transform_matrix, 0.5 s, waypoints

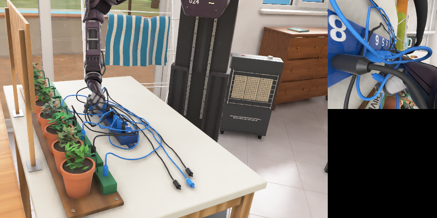R 342 -335 38, 66 -25 -71, 35 94 0, 17, tips 13 28 105, 18 57 106, 3 58 105, -8 33 56, -18 32 50. Base. Camera 1297 171 536, -89 -21 -40, -27 96 9
matrix: -0.666 0.349 0.659 0.342 0.247 0.937 -0.247 -0.335 -0.704 -0.002 -0.710 0.038; gripper: 0.017; thumb: 0.013 0.028 0.105; index: 0.018 0.057 0.106; middle: 0.003 0.058 0.105; ring: -0.008 0.033 0.056; little: -0.018 0.032 0.050
base: 0.000 0.000 0.000

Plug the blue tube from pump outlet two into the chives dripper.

matrix: -0.663 0.345 0.664 0.342 0.245 0.939 -0.243 -0.334 -0.707 0.001 -0.707 0.037; thumb: 0.013 0.029 0.104; ring: -0.008 0.034 0.056
